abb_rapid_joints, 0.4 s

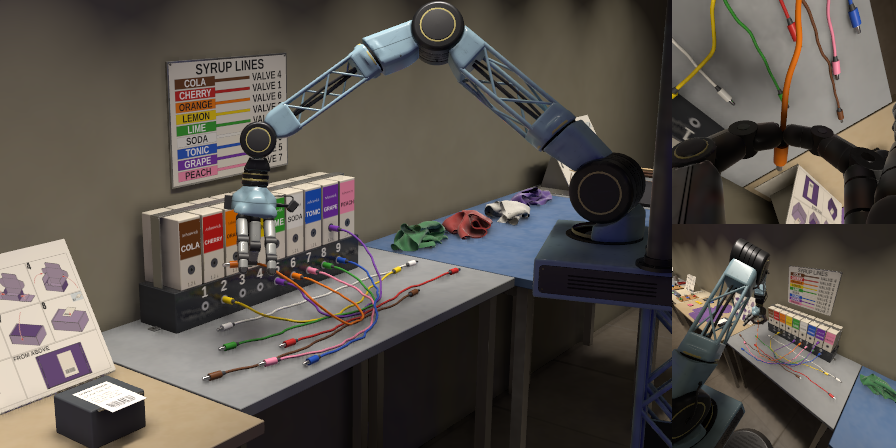R joints 9 47 33 86 -17 50 -99, 803 213 186, 1 20 -98, -56 81 16, 0, tips 0 -14 158, 30 114 165, 0 9 160, -30 113 166. Torso joints 583. Base. Camera -78 2043 781, 34 -91 -24, -94 -35 0
MoveAbsJ [9.2,47.1,33.2,86.0,-16.6,49.6,-99.4], vmax, fine, tool0;
g_MoveTo 0.0;
Set_thumb [0.0,-13.8,157.9];
Set_index [30.3,114.1,165.3];
Set_middle [0.0,9.2,160.4];
Set_ring [-30.3,113.5,165.7];
Set_torso [583.3];
Set_base [0.0,0.0,0.0];

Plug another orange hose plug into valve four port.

MoveAbsJ [14.9,42.3,28.9,93.3,-11.9,43.4,-88.2], vmax, fine, tool0;
Set_thumb [0.0,-9.9,155.8];
Set_index [30.3,114.3,165.3];
Set_middle [0.0,2.7,156.7];
Set_ring [-30.3,114.0,165.4];
Set_base [0.2,0.0,0.0];
